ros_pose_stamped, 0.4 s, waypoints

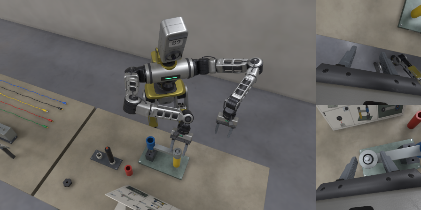R 525 -45 184, 49 -31 -82, -54 -84 0, 61. L 453 237 172, 29 -19 -94, -54 -84 0, 62. Base. Camera 1097 -229 1367, -61 9 -79, 17 99 -2
right_pose: {position: {x: 0.5246, y: -0.0446, z: 0.1841}, orientation: {x: 0.915, y: -0.266, z: 0.292, w: 0.086}}
right_gripper: {position: 0.0607}
left_pose: {position: {x: 0.4528, y: 0.2369, z: 0.1724}, orientation: {x: 0.945, y: -0.276, z: 0.167, w: 0.049}}
left_gripper: {position: 0.0619}
base: {forward: 0.0000, left: 0.0000, turn_left: 0.000}

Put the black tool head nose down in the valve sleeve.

right_pose: {position: {x: 0.5123, y: -0.0763, z: 0.2363}, orientation: {x: 0.917, y: -0.271, z: 0.281, w: 0.083}}
left_pose: {position: {x: 0.4523, y: 0.2368, z: 0.1728}, orientation: {x: 0.945, y: -0.276, z: 0.167, w: 0.049}}
